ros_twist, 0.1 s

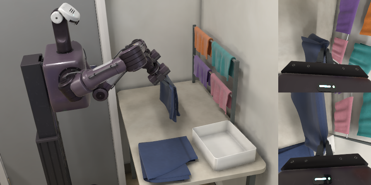R 563 -36 297, 64 -1 -77, 77 -2 64, 7. L 568 175 296, 64 -1 -77, 77 -2 64, 7. Base. Camera 155 -1503 1081, 14 87 -47, 98 -19 -7

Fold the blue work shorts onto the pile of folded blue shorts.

right_twist: {linear: {x: 0.001, y: 0.002, z: 0.043}, angular: {x: -0.01, y: -0.13, z: 0.00}}
right_gripper: {position: 0.006}
left_twist: {linear: {x: -0.001, y: -0.001, z: 0.041}, angular: {x: -0.01, y: -0.12, z: 0.00}}
left_gripper: {position: 0.000}
cmd_vel: {linear: {x: 0.000, y: 0.000}, angular: {z: 0.00}}
